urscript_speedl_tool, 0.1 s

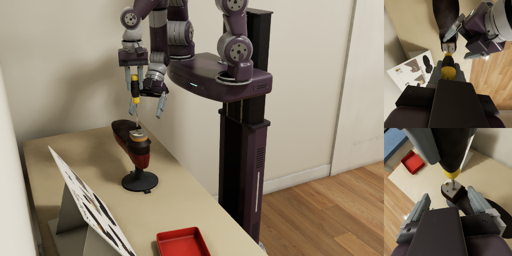R -171 518 1328, -22 71 -67, -95 0 31, 94. L -196 407 1298, 0 100 -1, 98 0 20, 29. Base. Camera 795, 0 40 92, 100 1 0

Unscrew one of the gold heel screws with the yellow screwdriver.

speedl(in_tool([0.000, 0.000, 0.000, 0.00, 0.00, 0.00]), a=5) # right
rq_move(1) # right
speedl(in_tool([0.000, 0.003, -0.001, -0.04, 0.02, -2.25]), a=5) # left
rq_move(255) # left
set_base([0.000, 0.000, 0.00])
